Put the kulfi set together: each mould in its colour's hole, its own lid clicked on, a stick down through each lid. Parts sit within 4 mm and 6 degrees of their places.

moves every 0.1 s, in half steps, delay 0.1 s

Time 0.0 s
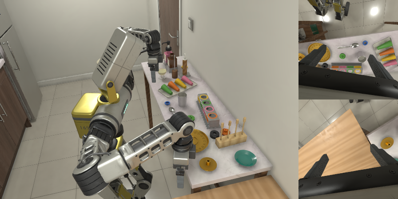C535 R512668379500600500516500599110e448628349 L495655526501600500516500599110e451615582

hold
R500494500 L500494500
R500480500e500482500 L500480500e500482500
R500464500e500464500 L500464500e500464500
R500456500e500456500 L500456500e500456500
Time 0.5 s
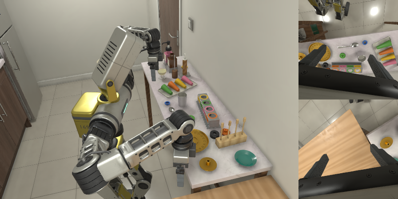C535 R512665379500600500516500599110e448626350 L495651526501600500516500599110e451613582

R500460500e500458500 L500460500e500458500
R500470500e500464500 L500470500e501464503
R500486500 L500486500
hold
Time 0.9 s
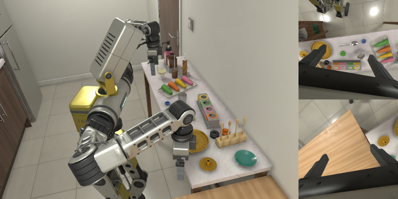C535 R512657379500600500516500599110e448617350 L495644526500600500516500599110e451604582

hold
hold
hold
E492502
E468507
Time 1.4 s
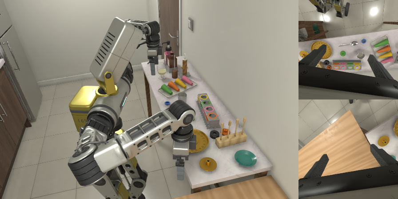C535 R512657379500600500516500599110e448617349 L495644526501600500516500599110e451604582

E435515
E404522
E387526
E388525
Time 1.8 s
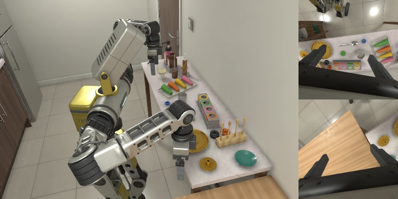C535 R512657379500600500516500599110e448617349 L495644526501600500516500599110e451604582

E409521
E442513
hold
hold
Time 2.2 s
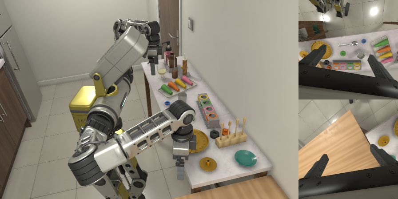C535 R512657379500600500516500599110e448617349 L495644526501600500516500599110e451604582

hold
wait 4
L500500498498500500500
L499500494494496501500
L498502490488492502500
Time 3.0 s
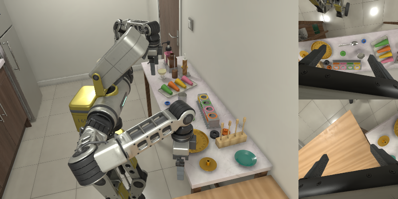C535 R512657379500600500516500599110e448617349 L495644526500600499516501599110e451604582

L499502484482490503500e493510507
L498502478476488504500e489510508
L499498470470484505500e488516512
L500494464465480506500e491522516
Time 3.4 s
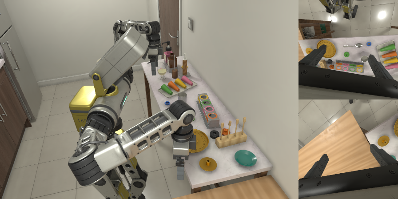C535 R512657379500600500516500599110e448617349 L494644523499599487509513599110e450606584

L501490459459474509500e491526518
L503482455454472514500e490532522
L506472452446470517500e491536520
L510462452443468520500e492540522
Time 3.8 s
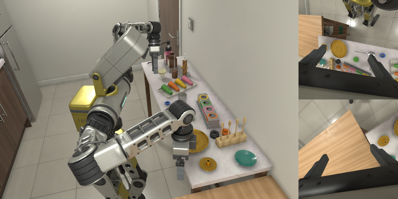C535 R512657379500600500516500599110e448617349 L494642514497591458490542590110e448611587

L514450453437464525500e495544521
L521440456434464531500e496546523
L528430463431464538500e501546520
L536420472428464545500e507550519
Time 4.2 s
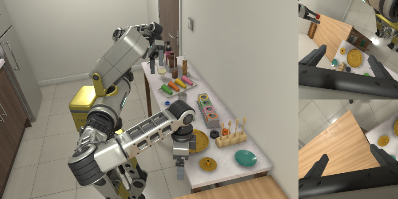C535 R512657379500600500516500599110e448617349 L497632504498561421459572557110e446620592

L544414484425466551500
L555414499425468559500
L565420511426470567500e519556515
L577430522427474573500e526554512
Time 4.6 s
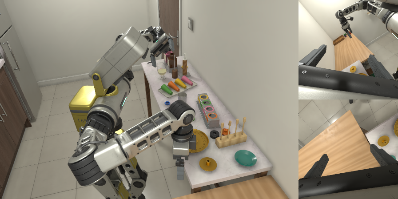C535 R512657379500600500516500599110e448617349 L507614500507512401424564502110e448631596

L586444528428480579500e532550509
L596466530430484587500e536546506
L604488527434488592500e541540503
L609514522437492598500e547534500
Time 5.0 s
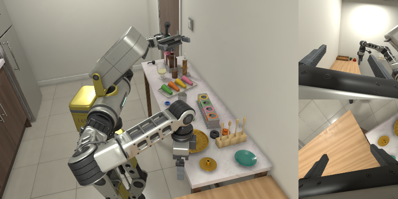C535 R512657379500600500516500599110e448617349 L525602506529470409405502469110e455642598

L612538514440494603500e550528498
L608560502445496609500
L598580490452496612500
Re498500500 L582592482458494611500e555504487
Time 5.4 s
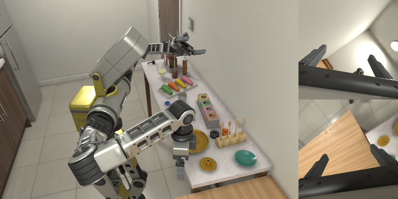C535 R512657379500600500516500599110e448617349 L548608508558467425436425483110e466648597

L563596475465492607500e552494483
L546604472469488615500e554484481
Re500496500 L523606468476488608500e549476480
L500600476486484598500e541470479
